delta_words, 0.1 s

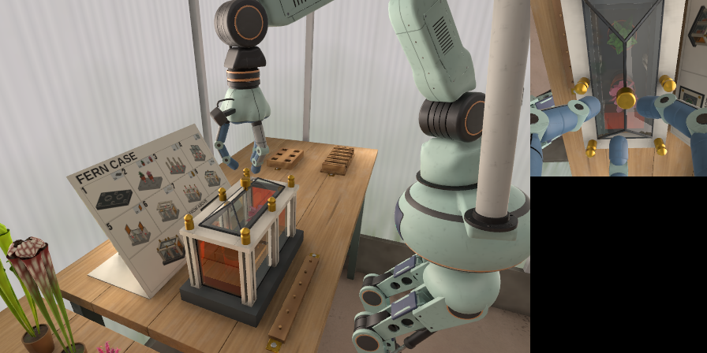R -40 230 574, 0 100 1, -56 -1 83, 38, tips 0 -27 147, 23 13 146, -23 14 146. Base. Camera 504, -1 42 91, 100 2 0

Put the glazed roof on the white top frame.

R right 30 up 33 near 14 tipaway 0 open 1t500501500i500500500m501500500 B500500500
